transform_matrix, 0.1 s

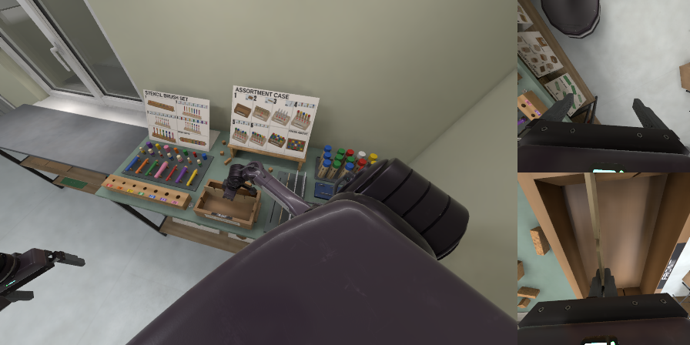R 514 -208 866, 24 17 -96, -56 83 0, 2. L 510 343 1067, 0 0 -100, 0 100 0, 110. Base. Head -41 54. Camera 112 -46 1632, 44 -38 -81, -65 -76 0
right matrix: -0.789 -0.564 0.244 0.514 -0.539 0.826 0.167 -0.208 -0.295 0.000 -0.955 0.866; gripper: 0.002
left matrix: -1.000 0.000 -0.002 0.510 0.000 1.000 -0.002 0.343 0.002 -0.002 -1.000 1.067; gripper: 0.110
base: 0.000 0.000 0.000
head: -0.711 0.948

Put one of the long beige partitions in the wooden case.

right matrix: -0.789 -0.564 0.242 0.514 -0.540 0.825 0.164 -0.209 -0.293 -0.001 -0.956 0.853; gripper: 0.000
left matrix: -1.000 0.000 -0.001 0.510 0.000 1.000 -0.002 0.343 0.001 -0.002 -1.000 1.067
base: 0.000 0.000 0.001
